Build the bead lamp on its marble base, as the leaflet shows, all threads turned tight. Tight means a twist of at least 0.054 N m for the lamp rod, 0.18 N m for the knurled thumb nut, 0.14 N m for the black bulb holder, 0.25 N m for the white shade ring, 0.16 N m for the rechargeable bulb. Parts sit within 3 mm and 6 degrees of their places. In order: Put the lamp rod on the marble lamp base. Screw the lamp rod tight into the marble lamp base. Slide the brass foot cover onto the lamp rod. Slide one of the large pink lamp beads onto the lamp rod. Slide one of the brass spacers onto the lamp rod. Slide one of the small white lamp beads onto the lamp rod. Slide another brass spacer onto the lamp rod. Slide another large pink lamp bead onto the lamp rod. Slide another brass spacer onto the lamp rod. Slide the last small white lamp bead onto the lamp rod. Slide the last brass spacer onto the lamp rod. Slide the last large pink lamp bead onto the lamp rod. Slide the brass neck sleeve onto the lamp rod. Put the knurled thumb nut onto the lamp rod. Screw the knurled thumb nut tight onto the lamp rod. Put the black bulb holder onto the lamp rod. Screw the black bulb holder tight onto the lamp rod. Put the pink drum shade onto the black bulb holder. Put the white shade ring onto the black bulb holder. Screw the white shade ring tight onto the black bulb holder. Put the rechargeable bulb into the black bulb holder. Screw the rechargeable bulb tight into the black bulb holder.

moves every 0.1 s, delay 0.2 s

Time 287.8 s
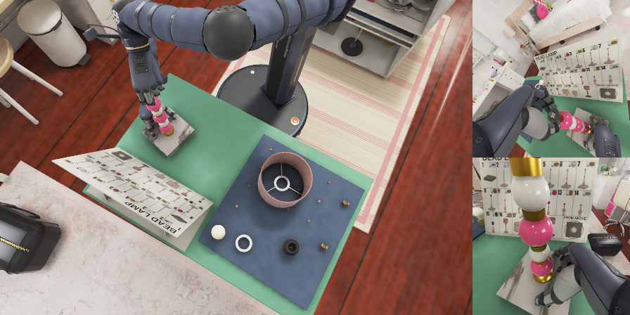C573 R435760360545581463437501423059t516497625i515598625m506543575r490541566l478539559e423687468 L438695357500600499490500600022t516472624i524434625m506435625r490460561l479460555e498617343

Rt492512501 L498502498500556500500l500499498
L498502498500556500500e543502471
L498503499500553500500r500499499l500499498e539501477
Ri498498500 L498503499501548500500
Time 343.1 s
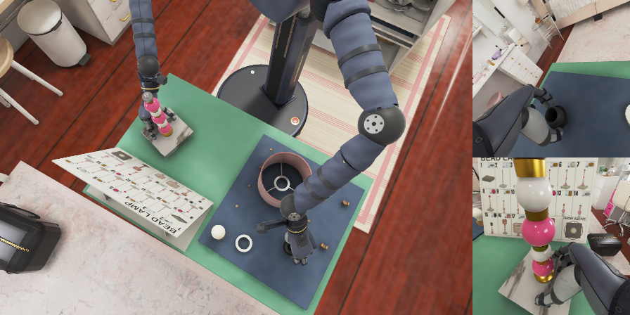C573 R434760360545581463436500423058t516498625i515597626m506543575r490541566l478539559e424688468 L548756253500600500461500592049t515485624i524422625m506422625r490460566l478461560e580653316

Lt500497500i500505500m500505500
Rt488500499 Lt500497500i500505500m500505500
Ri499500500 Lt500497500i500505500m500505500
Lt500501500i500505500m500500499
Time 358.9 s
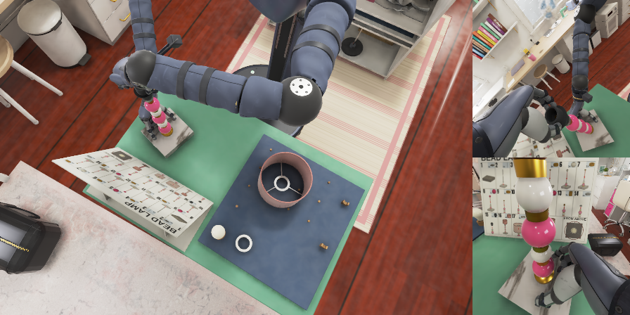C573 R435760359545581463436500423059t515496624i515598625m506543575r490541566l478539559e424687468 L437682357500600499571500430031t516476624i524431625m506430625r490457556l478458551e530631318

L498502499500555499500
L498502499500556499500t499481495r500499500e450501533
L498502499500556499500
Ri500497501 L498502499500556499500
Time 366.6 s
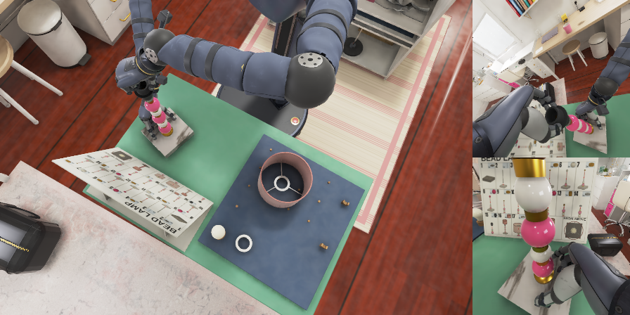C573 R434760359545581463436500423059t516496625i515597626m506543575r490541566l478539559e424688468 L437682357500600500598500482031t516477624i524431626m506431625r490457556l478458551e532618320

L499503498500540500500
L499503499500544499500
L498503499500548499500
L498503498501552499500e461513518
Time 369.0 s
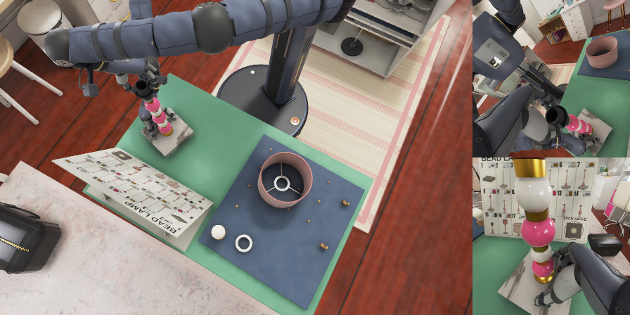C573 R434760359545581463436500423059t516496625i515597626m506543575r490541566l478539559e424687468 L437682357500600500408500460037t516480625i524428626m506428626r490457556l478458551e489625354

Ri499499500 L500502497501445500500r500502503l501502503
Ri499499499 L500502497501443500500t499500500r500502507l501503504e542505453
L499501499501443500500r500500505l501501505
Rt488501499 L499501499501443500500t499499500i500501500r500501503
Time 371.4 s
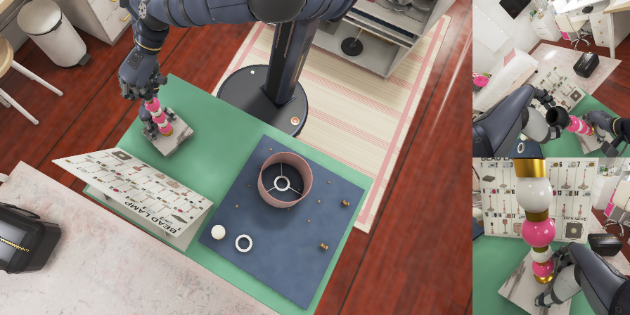C573 R435760359545581463436500423059t516496625i515597625m506543575r490541566l478539559e424687468 L437682356499600500560501580041t515481625i524425626m506425626r490460566l478461559e516592344

L500504499501444499500
L500504499501444499500e469519523
L499503500500443499500e472515526
Rt489501498 L498502500500444499500
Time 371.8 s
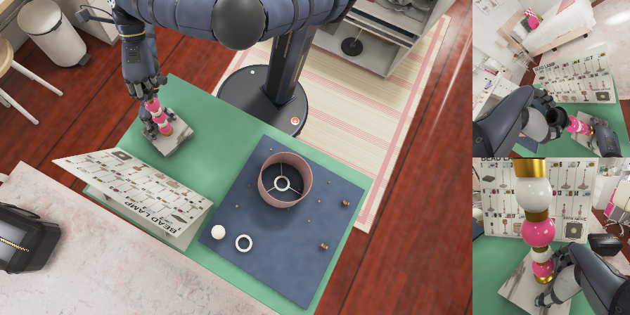C573 R434760359545581463436500423060t516496624i515597625m506543575r490541566l478539559e424687468 L437682356499600500483500598041t515481625i524425626m506425626r490460566l478461559e502609344

L498503500501445500500e480529512
L499503499501459500500
Rt489501499 L499503498500481500500
L499502499500495500500
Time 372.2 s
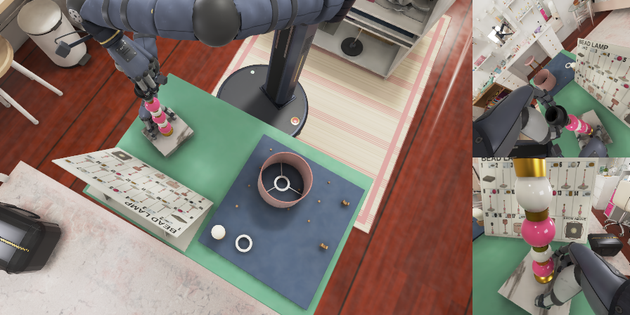C573 R435760359545581463436500423060t516496624i515598625m506543575r490541566l478539559e424688468 L437682357500600500417500555041t515481625i524425626m506425626r490460566l478461559e491618353

L499502499
Rt488502500
hold
hold
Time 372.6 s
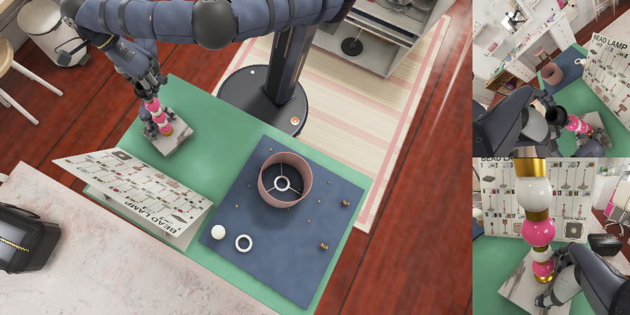C573 R435760359545581463436500423060t516496624i515597625m506543575r490541566l478539559e424688468 L437682357500600500412500547041t515481625i524425626m506425626r490460566l478461559e490621354

L499502499500501500500t500494500i500508500m500506500
hold
L499502499500501500500i500508499m500506499
Li499505499m500502499
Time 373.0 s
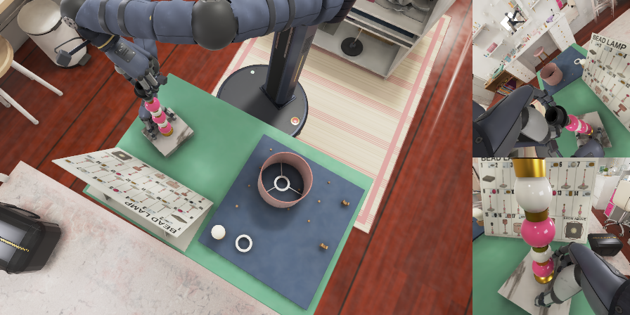C573 R435760359545581463436500423059t516496625i515597625m506543575r490541566l478539559e424687468 L437682357500600500412500548034t515478625i524430626m506428626r490460566l478461559e490621354

L499502499500501500500t501488497i499508498m500505498r500500498l501500499
L499502499500505500500t502480495i498510497m500508497r500500497l501500497
L498502500500524500500t502478494i498512497m500509497e507484498
L499502499500544499500i498513497m499510497r500500497e514474494
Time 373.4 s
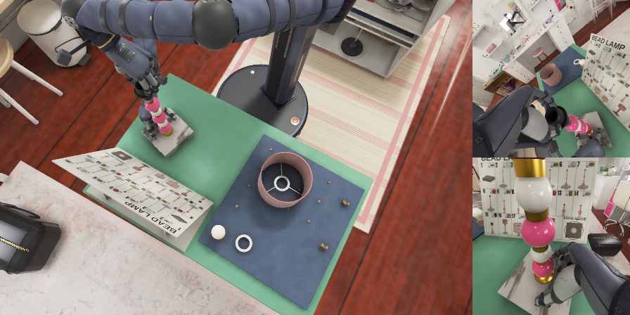C573 R435760359545581463436500423059t516496625i515597625m506543575r490541566l478539559e424687468 L437682357499600499413500549032t515478625i524431626m506430625r490460565l479461559e490621353

L500502499500554499500r500500497l500500498
L499502499501556499500l500500498
Rt488501498 L499502499501556500500r500500497l500499498
L499502499500556500500
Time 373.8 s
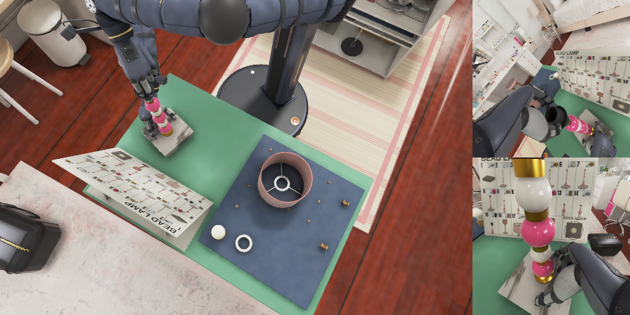C573 R435760360545581463436500423059t516496625i515597625m506543575r490541566l478539559e424687468 L437682357500600500460500591031t516477624i524431626m506430625r490460561l479460556e495613350

L499502499500556500500t500479494r500499497l500499498
L499502499501555500500e540495468
L499502498501555500500
L500502498501555500500r500499499l500499498e543507469
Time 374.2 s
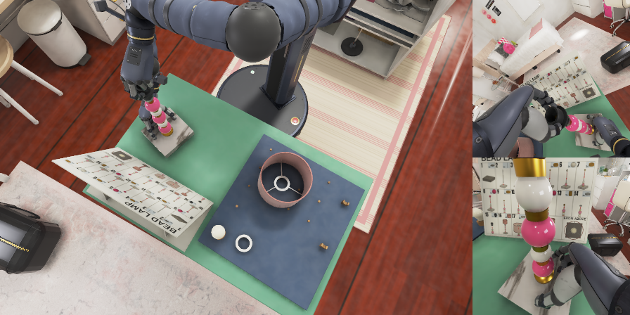C573 R435760359545581463436500423060t516496624i515597625m506543575r490541566l478539559e424688468 L437682357500600500549500587031t515477624i524432626m506430625r490459558l479459553e512608335

Ri498498501 L499502498501552501500
L499502498501549501500e533512479
Rt487502499 L499502498501544500500r499499499
L499502498501539500500
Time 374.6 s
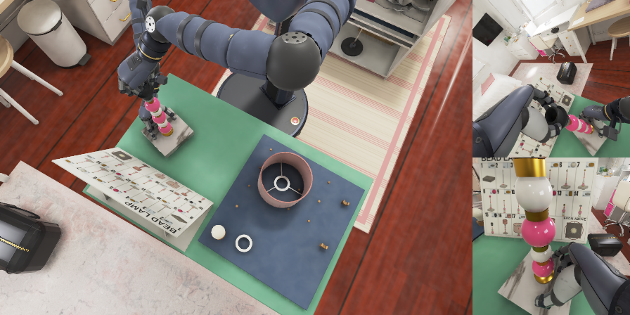C573 R435760359545581462436500423059t516496624i515597626m506543575r490541566l478539559e424688468 L437682357500600500596500527031t515477624i524431626m505430625r490459557l478458551e528613324

L498502498501536500500
Ri499499499 L498502498501536500500e507528489
Rt488502500 L498502497501537500500
Ri499499499 L498502497501539500500
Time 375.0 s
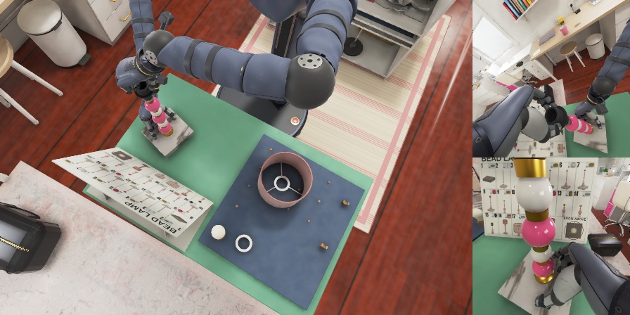C573 R435760359545581462436500423059t516496624i515597626m506543575r490541566l478539559e424688468 L437682357500600499598500478031t515477624i524432626m505430625r490458556l478458551e532618320

L498502498500542500500
L498502498500545500500
L498502498500549499500
L498502498500553499500t499479494m501509497r500499499e457512521
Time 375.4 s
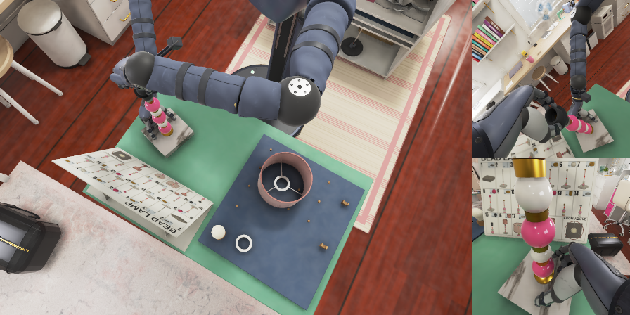C573 R435760359545581463436501423059t516496625i515597625m506543575r490541566l478539559e424687468 L438682357500600500569500427031t515477624i524432626m506430625r490458556l478458551e529632318

L498502499500555500500
L498502499500556500500e449500534
Rt488501498 L498502499499557499500
Ri499498501 L498502499499557499500
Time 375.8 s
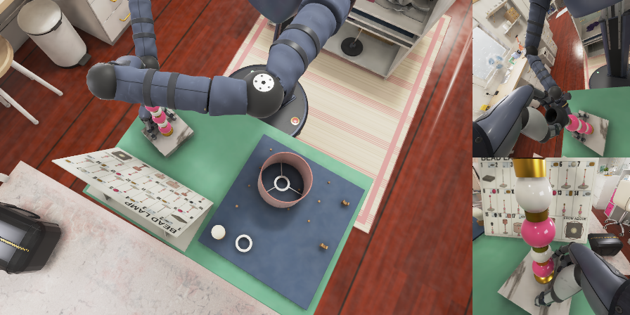C573 R435760359545581463436501423059t516497625i515598625m506543575r490541566l478539559e423688468 L438682357499600500498500400031t514477624i524432626m507430625r490457556l478458551e513639326

L498502500499553499500e462485542
L498502500499544499500e472469538
L498502500498537499500e479464536
Ri499499500 L498502499498532499500e485471532
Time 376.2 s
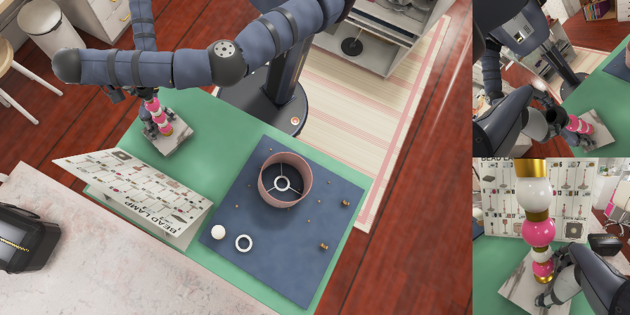C573 R435760359545581463436500423059t516496624i515597626m506543575r490541566l478539559e424688468 L438682357499600501428500431031t514477624i524432626m507430625r490457556l478458551e495637342

Rt489502499 L498501499499521499500
hold
Lt501479494
L498502499499500500500
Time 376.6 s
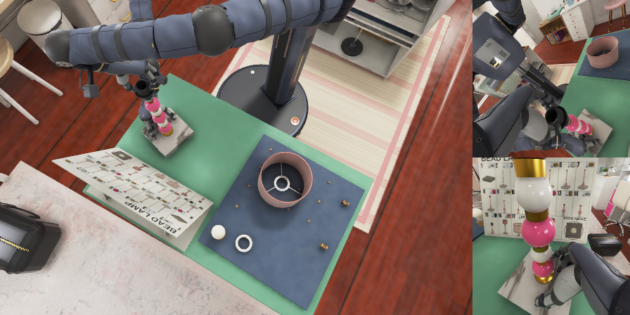C573 R435760359545581463436500423060t516496624i515597626m506543575r490541566l478539559e424688468 L438682357500600501407500463031t514477624i524432626m507430625r490457556l478458551e489626353

Lt501483496i499510497m499508498
Rt489502500i499499500 Lt500494499i500504499m500503499
Lt500501500i500499500m500499500
L499502499500499500500t500502500i499498500m500498500
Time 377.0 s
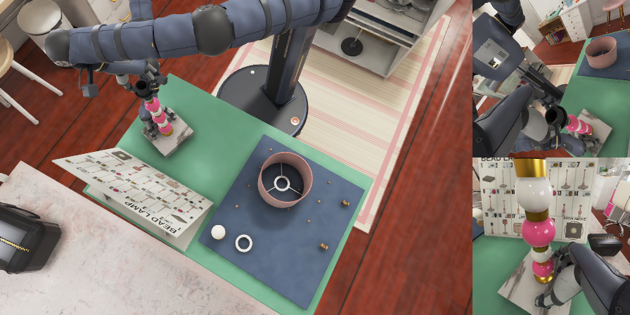C573 R435760359545581463436500423060t516496624i515597626m506543575r490541566l478539559e424688468 L437682357500600500407500463031t514477624i525432626m507430626r490457556l478458551e488626354

Rt489502499 L499502499500496500500t500503500i499497500m500497500
L498502499500478500500t500504500i500496500m500496500
L498502499500456500500t500504500i500494500r500501502l500501501
L500503497500445500500t501501500i500496499m500499500r500502506l501502505e530505458
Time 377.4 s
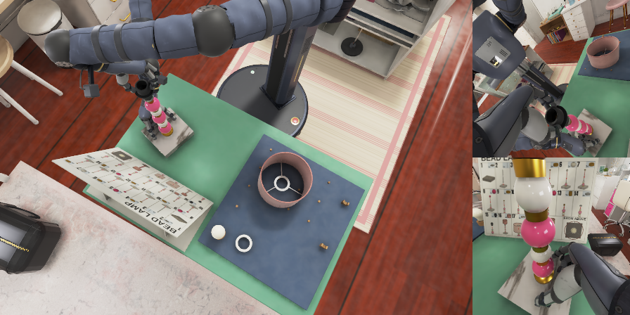C573 R435760360545581463436500423059t516496625i515597625m506543575r490541566l478539559e424687468 L437682357500600500410500457037t514480624i524429626m507427626r490457556l478458551e489626353

L500502497500442500500i499498499r500501505l500502504e541507451
L500501498500442500500i500500499r500501503l501502504
L499500498501442501500i500501500r500502503l500501504
L499501499501442501500r500502503l501500504
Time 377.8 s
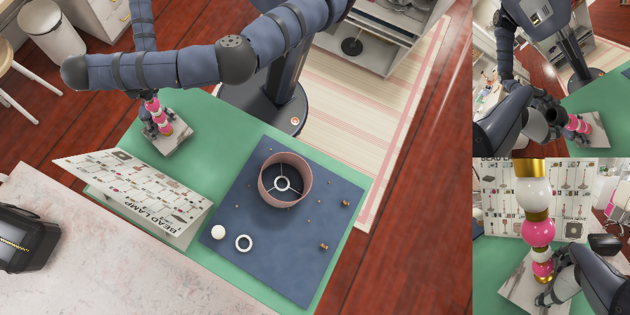C573 R435760359545581463436500423059t516496624i515597625m506543575r490541566l478539559e424688468 L437683357501600499467499405042t515482624i524424625m507425626r490459561l478460555e499629338

L499501499501442501500r500501503
Rt489502499 L499501499500445501500r500500502e544476483
L499502499500448501500l500500501e534463495
L499502499501452501500r500499501
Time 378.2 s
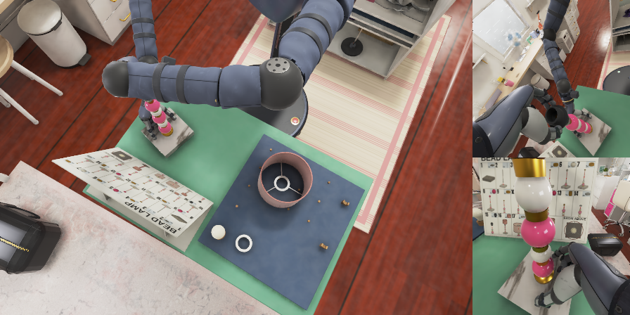C573 R435760359545581463436500423059t516496624i515597625m506543575r490541566l478539559e424687468 L437682357501600499557499418042t515482624i524425625m507425626r490461564l479461559e524622322

L499502500501456501500r500499501e510445520
L499502500500460500500
L499501499500467500500
Ri498499500 L499501498500474500500e487454544
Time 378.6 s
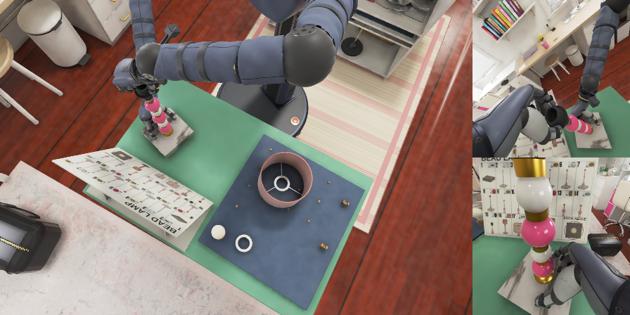C573 R435760359545581463436500423060t516496624i515597625m506543575r490541566l478539559e424687468 L437683357500600500593500464041t515482624i524425625m507425626r490460565l478461560e529607326

L499502498500479500500e491473530
L499503498500481500500e494486517
L499503498500481500500e495491512
L499502499500481500500e495492513
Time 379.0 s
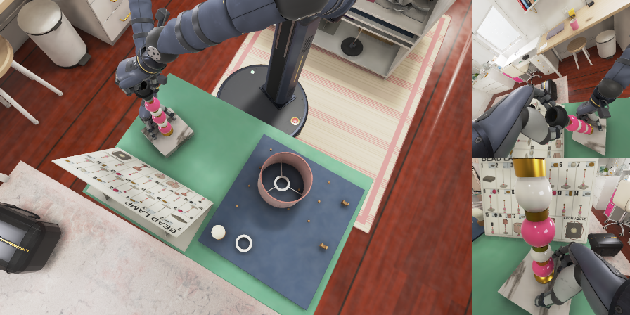C573 R435760360545581463436500423059t516496624i515598625m506543575r490541566l478539559e424687468 L437682357500600500600500500041t515482624i524425625m507425626r490460566l479461560e524588342

Rt490502500 L498502500500475500500e495497508
Ri499499500 L498502500500466499500e493507498
L498503499500460500500e489516491
L498503498500453500500e481525489
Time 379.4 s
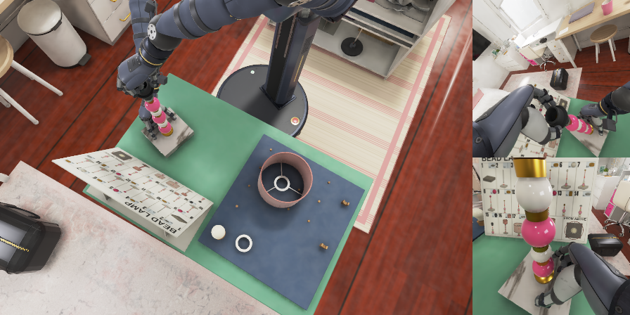C573 R435760360545581463436500423059t516496625i515597625m506543575r490541566l478539559e424687468 L437682357500600500594500533041t515482624i524425625m507425626r490460566l479461560e522586347

L498502498500447500500e472535489
L498502500500443500500e466545492
Rt490501499 L499503500500442499500e464539504
L500504499501442499500
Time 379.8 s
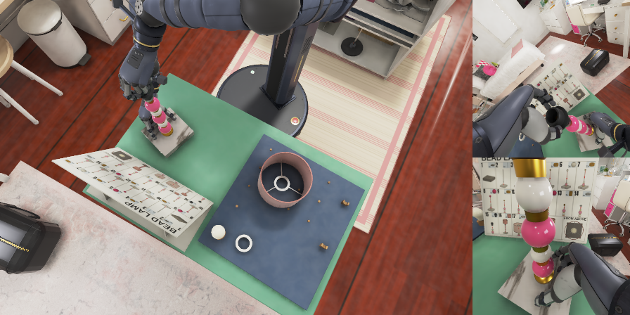C573 R435760359545581463436500423059t516496625i515597625m506543575r490541566l478539559e424687468 L437682357499600500549501587041t515482624i524425625m507425626r490460566l479461560e514596342

L499503500501442499500
Rt490502499 L499503500501442499500e470517525
L499503500500444499500
L499503499500462499500
